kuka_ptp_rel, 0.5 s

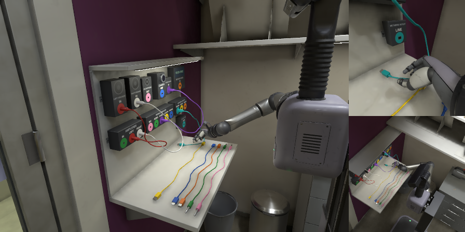R joints 44 82 106 107 3 43 -21, 533 -370 42, 70 30 -65, 40 -92 0, 8, tips 13 25 104, 13 54 105, 5 36 62, -8 34 56. Torso joints 803. Base. Camera 143 675 534, 42 -86 -30, -90 -43 -4

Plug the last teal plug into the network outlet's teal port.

PTP_REL {A1 3.88, A2 -13.06, A3 1.71, A4 -8.65, A5 7.63, A6 13.55, A7 -8.06}
